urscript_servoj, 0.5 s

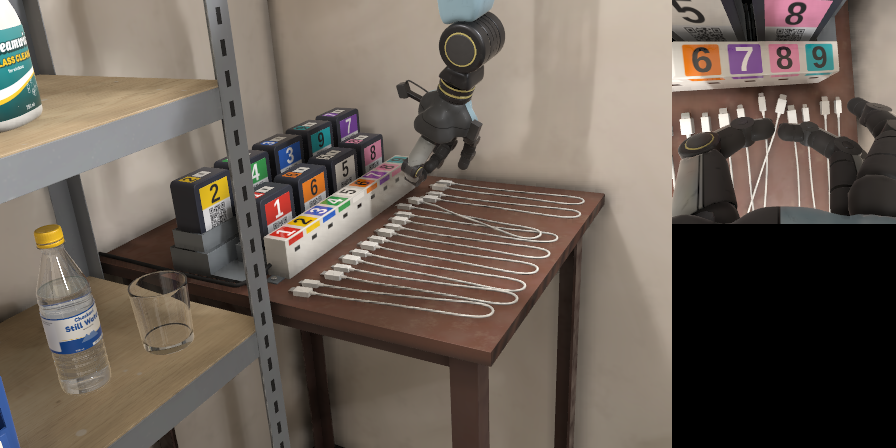R joints 26 71 -9 109 -17 -27 93, 613 -364 63, 39 -22 -89, -25 -96 13, 3, tips 0 -24 157, 30 89 171, 0 3 152, -30 89 171. Torso joints 821. Base. Camera 191 823 484, 43 -82 -37, -90 -43 -9
servoj([0.4464, 1.2344, -0.1655, 1.8971, -0.2982, -0.4752, 1.6309])
rq_move(250)
set_thumb([0.000, -0.024, 0.157])
set_index([0.030, 0.089, 0.171])
set_middle([0.000, 0.003, 0.152])
set_ring([-0.030, 0.089, 0.171])
set_torso([0.821])
set_base([0.000, 0.000, 0.0000])

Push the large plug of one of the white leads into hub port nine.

servoj([0.3690, 1.2618, -0.1937, 1.9231, -0.0945, -0.4862, 1.6810])
rq_move(223)
set_thumb([0.000, -0.023, 0.158])
set_index([0.030, 0.124, 0.158])
set_middle([0.000, 0.020, 0.160])
set_ring([-0.030, 0.125, 0.157])
set_base([0.000, 0.000, 0.0004])
